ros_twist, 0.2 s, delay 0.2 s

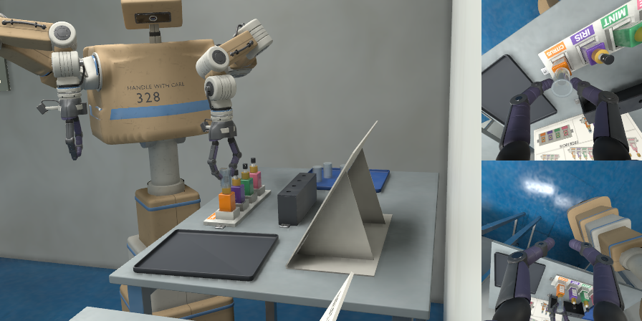R 269 -327 1071, 0 0 -100, -92 40 0, 23, tips 0 -20 146, 0 20 146. L 420 41 987, 0 0 -100, -34 94 0, 26, tips 0 22 146, 0 -20 146. Base. Camera 1822 -567 1357, -88 41 -21, 43 90 -5

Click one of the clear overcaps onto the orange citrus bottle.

right_twist: {linear: {x: 0.000, y: 0.000, z: 0.000}, angular: {x: 0.00, y: 0.00, z: 0.00}}
right_gripper: {position: 0.023}
right_thumb: {thumb_x: 0.000, thumb_y: 0.000, thumb_z: 0.000}
right_index: {index_x: 0.000, index_y: 0.000, index_z: 0.000}
left_twist: {linear: {x: -0.002, y: -0.001, z: -0.051}, angular: {x: 0.00, y: 0.00, z: 0.00}}
left_gripper: {position: 0.010}
left_thumb: {thumb_x: 0.000, thumb_y: -0.102, thumb_z: -0.070}
left_index: {index_x: 0.000, index_y: 0.135, index_z: -0.115}
cmd_vel: {linear: {x: 0.000, y: 0.000}, angular: {z: 0.00}}
